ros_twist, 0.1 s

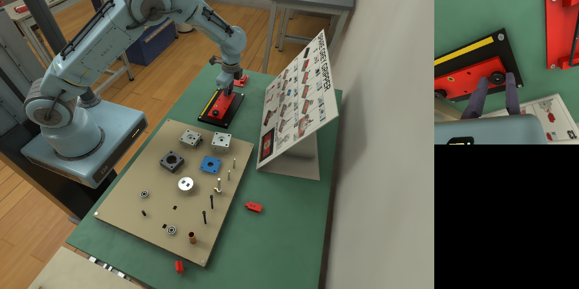R 453 431 18, 0 0 -100, 14 99 0, 32. Base. Camera 712 -303 602, -26 58 -77, 92 38 -2

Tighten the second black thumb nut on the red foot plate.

twist: {linear: {x: -0.037, y: 0.001, z: -0.008}, angular: {x: 0.00, y: -0.01, z: 1.88}}
gripper: {position: 0.032}
cmd_vel: {linear: {x: 0.000, y: 0.000}, angular: {z: 0.00}}
